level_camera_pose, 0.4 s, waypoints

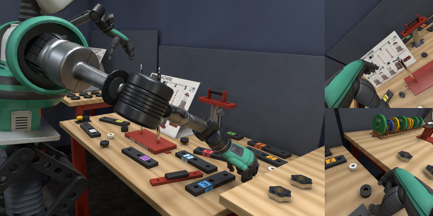R 274 428 828, 20 88 42, 91 -1 -41, 35, tips 15 12 125, 15 81 126, 6 44 75, -10 40 66, -21 39 60. L -187 102 1292, 0 100 0, -81 0 -58, 96, tips 15 12 123, 21 -106 124, 4 -106 125, -13 -107 122, -28 -104 102. Base. Camera 483, 0 25 97, 100 -2 0
R569607457520588542591499459035t500500500i500500500m500500500r500500500l500500500 L453526573500600500419500442096t500500500i500500500m500500500r500500500l500500500 B500500500

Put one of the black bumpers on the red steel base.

R574616465519589542591499459031t500502499i500497500m501500500r500501500l500500499
